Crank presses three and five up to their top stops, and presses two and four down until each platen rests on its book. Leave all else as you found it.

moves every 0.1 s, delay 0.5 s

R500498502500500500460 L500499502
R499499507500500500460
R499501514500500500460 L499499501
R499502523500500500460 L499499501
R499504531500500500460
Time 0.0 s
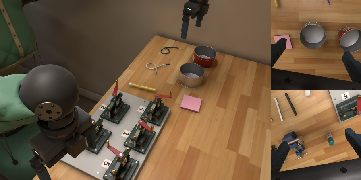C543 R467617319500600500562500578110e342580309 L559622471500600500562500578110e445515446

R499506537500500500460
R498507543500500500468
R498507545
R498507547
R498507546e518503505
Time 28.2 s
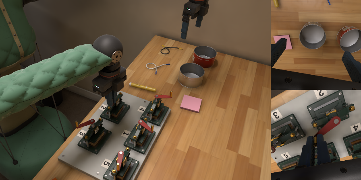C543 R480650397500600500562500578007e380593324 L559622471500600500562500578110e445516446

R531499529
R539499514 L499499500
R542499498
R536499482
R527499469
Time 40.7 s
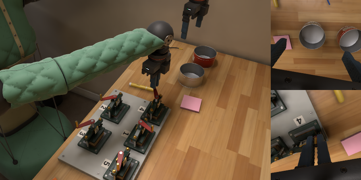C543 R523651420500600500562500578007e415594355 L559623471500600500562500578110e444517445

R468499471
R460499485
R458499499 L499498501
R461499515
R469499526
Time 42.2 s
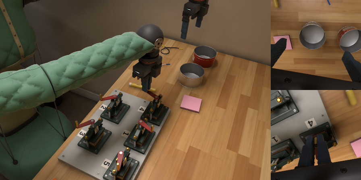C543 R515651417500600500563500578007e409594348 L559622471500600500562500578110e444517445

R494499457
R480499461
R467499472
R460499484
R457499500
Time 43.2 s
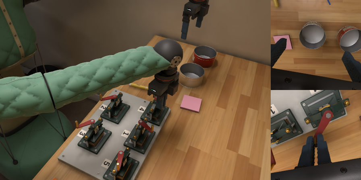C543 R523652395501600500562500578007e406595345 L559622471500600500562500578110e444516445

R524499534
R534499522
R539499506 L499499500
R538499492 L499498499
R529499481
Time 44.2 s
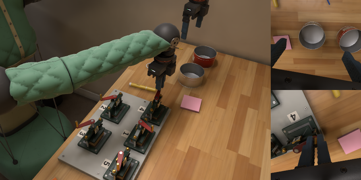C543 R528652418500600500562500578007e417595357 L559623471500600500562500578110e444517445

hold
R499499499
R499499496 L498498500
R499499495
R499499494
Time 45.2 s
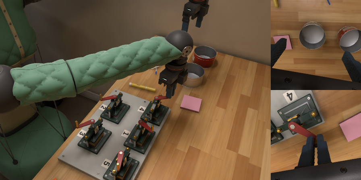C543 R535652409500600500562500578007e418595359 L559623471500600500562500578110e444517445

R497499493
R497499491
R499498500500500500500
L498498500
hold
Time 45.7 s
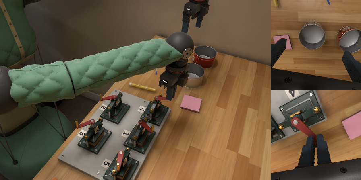C543 R535652406500600500562500578007e417595358 L559623471500600500562500578110e444517445

hold
R498499500 L499498500
L498498500
R499498500500500500521 L498498500
hold
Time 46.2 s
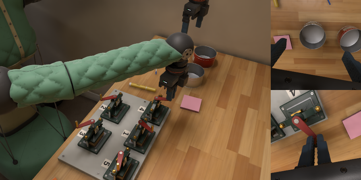C543 R535652406500600500562500578007e417595357 L559622471500600500563500578110e444517445

hold
hold
R498496500
R498492500
R499485500
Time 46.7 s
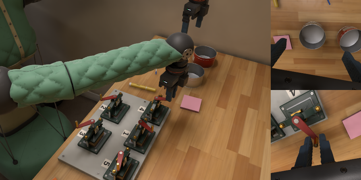C543 R535652406500600500562500578025e417595357 L559623471500600500562500578110e444517445

R499477500
R497470500
R494464501
R490461504
R484462507
R480470508
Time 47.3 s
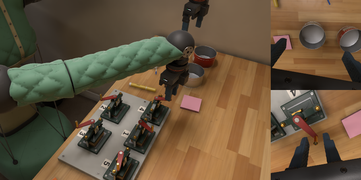C543 R535650406500600500562500578028e417594358 L559623471500600500562500578110e444517445

R483479507
R487487506500500500500
R493494503
hold
hold
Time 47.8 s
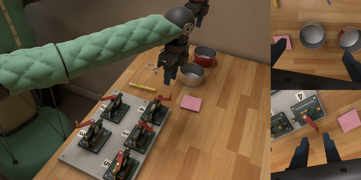C543 R531631407500600500562500578028e415584356 L559623471500600500562500578110e444517445

hold
hold
hold
R498498500
hold
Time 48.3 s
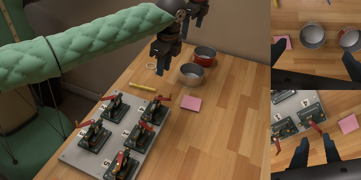C543 R526625410500600500562500578028e413581354 L559623471500600500562500578110e444517445

hold
hold
hold
hold
hold
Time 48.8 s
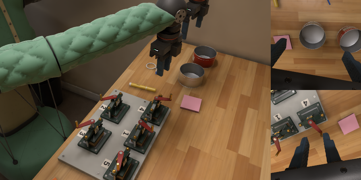C543 R526625410500600500562500578028e413581354 L559622471500600500562500578110e444517445

hold
hold
hold
hold
hold
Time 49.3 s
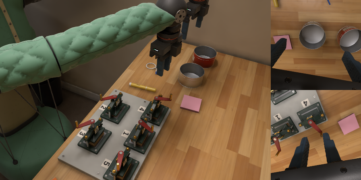C543 R526625410500600500562500578028e413581354 L559623471500600500562500578110e444517445

done
